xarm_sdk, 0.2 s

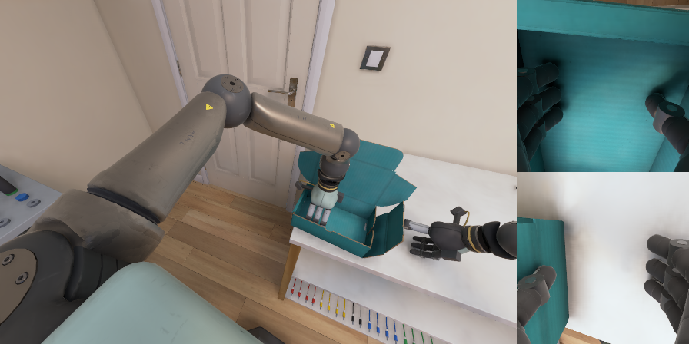R 596 -212 849, 26 50 -82, 8 -86 -50, 83, tips 0 -53 144, 23 47 147, 0 47 147, -23 47 147. L 563 44 820, -2 -4 -100, 100 2 -2, 77, tips 0 49 144, 23 -46 146, 0 -46 147, -23 -46 146. Base. Head 29 43. Camera 124 39 1392, 63 36 -69, 49 -87 0
right.set_servo_cartesian([595.6, -212.0, 848.7, -148.8, -15.5, -3.9])
right.set_gripper_position(559)
right.move_thumb(0.0, -53.2, 144.4)
right.move_index(23.0, 47.1, 146.8)
right.move_middle(0.0, 47.5, 147.0)
right.move_ring(-23.0, 47.2, 146.8)
left.set_servo_cartesian([563.1, 43.7, 819.8, -179.0, 2.3, 90.9])
left.set_gripper_position(521)
left.move_thumb(0.0, 49.1, 144.2)
left.move_index(23.0, -46.4, 145.8)
left.move_middle(0.0, -46.0, 146.7)
left.move_ring(-23.0, -45.7, 146.3)
base.move(0.0, 0.0, 0.0)
head.move(29.5, 43.4)

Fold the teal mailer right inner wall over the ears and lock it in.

right.set_servo_cartesian([596.4, -199.5, 853.3, -142.4, -15.5, -5.6])
right.set_gripper_position(512)
right.move_thumb(0.0, -47.6, 144.6)
right.move_index(23.0, 46.1, 146.8)
right.move_middle(0.0, 46.5, 147.0)
right.move_ring(-23.0, 46.2, 146.8)
left.set_servo_cartesian([561.9, 43.6, 809.9, -178.8, 2.9, 91.0])
left.set_gripper_position(545)
left.move_thumb(0.0, 52.0, 145.2)
left.move_index(23.0, -50.4, 147.8)
left.move_middle(0.0, -46.0, 146.8)
left.move_ring(-23.0, -46.0, 146.3)
